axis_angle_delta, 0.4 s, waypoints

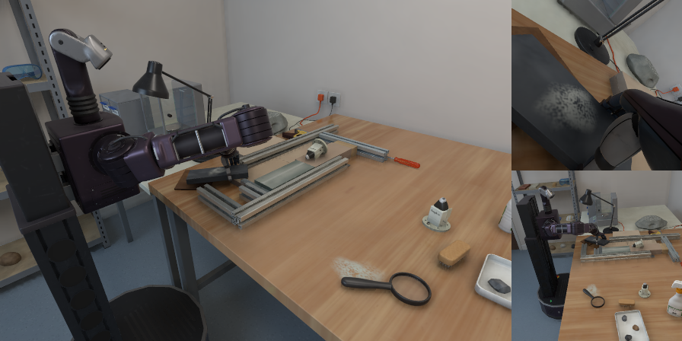R 462 -34 34, 9 -8 -99, 61 79 -1, 81, tips 13 -13 102, 18 94 102, 4 90 105, -10 90 101, -23 84 88. Camera -123 -846 552, 59 67 -46, 74 -67 -3

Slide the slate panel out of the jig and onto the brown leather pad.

position: -0.2 -0.2 -0.1; rotation: -0.54 0.77 -0.34 0.2; gripper: 7.1; thumb: 0.1 4.3 0.2; index: -0.1 -2.7 0.5; middle: 0.0 -1.1 0.1; ring: 0.0 -0.8 0.2; little: -0.1 0.1 -0.1
